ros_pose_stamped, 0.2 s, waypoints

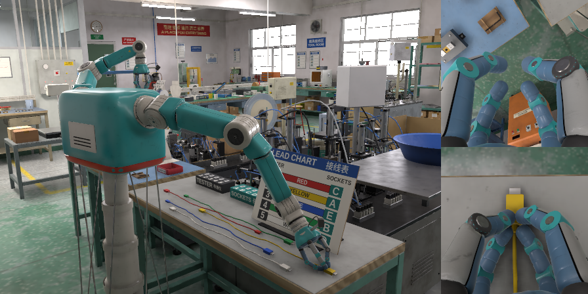R 169 -853 16, -12 -71 -69, -60 61 -52, 6, tips 0 -8 124, 11 0 124, 0 12 121, -11 0 122. L 426 348 509, 0 -1 -100, 0 -100 1, 24, tips 0 19 123, 19 0 123, 0 -19 123, -19 0 123. Base. Camera -849 -1359 628, 72 66 -21, 67 -74 -2
right_pose: {position: {x: 0.1685, y: -0.8530, z: 0.0155}, orientation: {x: 0.273, y: -0.879, z: 0.349, w: 0.176}}
right_gripper: {position: 0.0063}
right_thumb: {thumb_x: 0.0000, thumb_y: -0.0082, thumb_z: 0.1243}
right_index: {index_x: 0.0108, index_y: 0.0000, index_z: 0.1239}
right_middle: {middle_x: 0.0000, middle_y: 0.0115, middle_z: 0.1212}
right_ring: {ring_x: -0.0114, ring_y: 0.0000, ring_z: 0.1216}
left_pose: {position: {x: 0.4260, y: 0.3479, z: 0.5094}, orientation: {x: 1.000, y: 0.000, z: 0.000, w: 0.004}}
left_gripper: {position: 0.0241}
left_thumb: {thumb_x: 0.0000, thumb_y: 0.0187, thumb_z: 0.1230}
left_index: {index_x: 0.0186, index_y: 0.0000, index_z: 0.1229}
left_middle: {middle_x: 0.0000, middle_y: -0.0187, middle_z: 0.1231}
left_ring: {ring_x: -0.0185, ring_y: 0.0000, ring_z: 0.1229}
base: {forward: 0.0000, left: 0.0000, turn_left: 0.000}

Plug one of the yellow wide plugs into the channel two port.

right_pose: {position: {x: 0.1680, y: -0.8523, z: 0.0091}, orientation: {x: 0.282, y: -0.879, z: 0.344, w: 0.172}}
right_gripper: {position: 0.0000}
right_thumb: {thumb_x: 0.0000, thumb_y: -0.0012, thumb_z: 0.1201}
right_index: {index_x: -0.0021, index_y: 0.0000, index_z: 0.1181}
right_middle: {middle_x: 0.0000, middle_y: 0.0055, middle_z: 0.1192}
right_ring: {ring_x: -0.0054, ring_y: 0.0000, ring_z: 0.1195}
left_pose: {position: {x: 0.4265, y: 0.3464, z: 0.5099}, orientation: {x: 1.000, y: 0.000, z: 0.000, w: 0.000}}
left_gripper: {position: 0.0240}
left_thumb: {thumb_x: 0.0000, thumb_y: 0.0185, thumb_z: 0.1233}
left_index: {index_x: 0.0189, index_y: 0.0000, index_z: 0.1230}
left_middle: {middle_x: 0.0000, middle_y: -0.0190, middle_z: 0.1232}
left_ring: {ring_x: -0.0189, ring_y: 0.0000, ring_z: 0.1230}
base: {forward: -0.0002, left: 0.0001, turn_left: -0.001}
